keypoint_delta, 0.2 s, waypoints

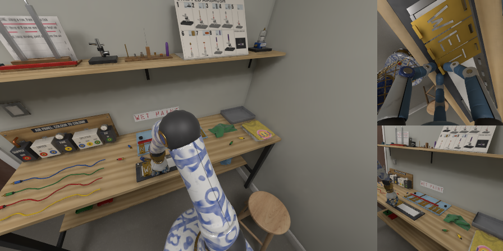R -170 694 437, -10 98 18, 61 -8 79, 18, tips 0 -18 146, 14 8 147, -15 8 146. Base. Camera 1577, 0 62 78, 100 0 0

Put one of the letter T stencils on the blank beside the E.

R501500500504500506494501494t500503501i495498500m504498500 B500500500
